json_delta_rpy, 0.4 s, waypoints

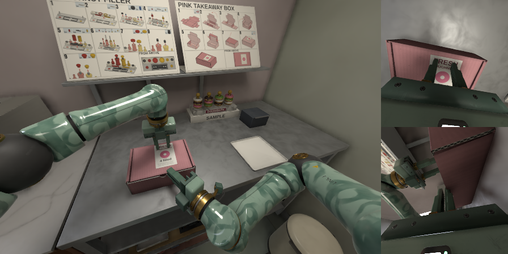R 455 -46 82, 90 44 -5, -7 4 -100, 5. L 589 -38 88, 9 -1 -100, -6 -100 0, 32. Base. Head -18 35. Camera 193 -26 444, 78 -25 -57, -31 -95 0

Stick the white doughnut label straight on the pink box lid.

{"right": {"position": {"x": 3.5, "y": -3.2, "z": -19.3}, "rotation": {"roll": -1.2, "pitch": 3.4, "yaw": -0.6}, "grip": 0.09}, "left": {"position": {"x": -34.0, "y": 2.0, "z": -3.9}, "rotation": {"roll": 0.0, "pitch": 0.5, "yaw": 0.0}}}
